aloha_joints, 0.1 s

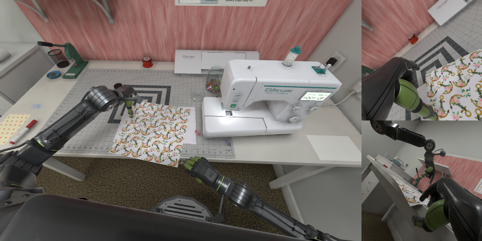R joints 2 42 -60 111 9 14 13, 286 24 -1, 35 71 -62, 27 55 79, 21, tips 15 22 124, 16 72 125, 6 44 74, -10 40 66, -21 39 59. L joints 25 53 -28 117 26 -72 48, 510 298 101, 19 2 -98, -97 -12 -19, 72, tips 15 12 123, 15 -106 123, 6 -43 75, -10 -40 66, -21 -40 60. Torso joints 371. Base. Head 8 53. Camera 94 12 581, 59 9 -80, 15 -99 0
[0.429, 0.921, -0.496, 2.040, 0.447, -1.250, 0.833, 0.75, 0.015, 0.012, 0.123, 0.015, -0.106, 0.123, 0.006, -0.043, 0.075, -0.010, -0.040, 0.066, -0.021, -0.040, 0.060, 0.043, 0.728, -1.055, 1.932, 0.155, 0.249, 0.225, 0.21, 0.015, 0.022, 0.124, 0.016, 0.072, 0.125, 0.006, 0.044, 0.074, -0.010, 0.040, 0.066, -0.021, 0.039, 0.059, 0.371, 0.000, 0.000, 0.000, 0.147, 0.928]

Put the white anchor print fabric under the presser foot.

[0.429, 0.921, -0.496, 2.040, 0.447, -1.250, 0.832, 0.75, 0.015, 0.012, 0.123, 0.015, -0.106, 0.123, 0.006, -0.043, 0.075, -0.010, -0.040, 0.066, -0.021, -0.040, 0.059, 0.048, 0.722, -1.057, 1.928, 0.155, 0.246, 0.226, 0.21, 0.015, 0.022, 0.124, 0.015, 0.072, 0.125, 0.006, 0.043, 0.074, -0.010, 0.040, 0.066, -0.021, 0.039, 0.059, 0.371, 0.000, 0.000, 0.000, 0.145, 0.927]
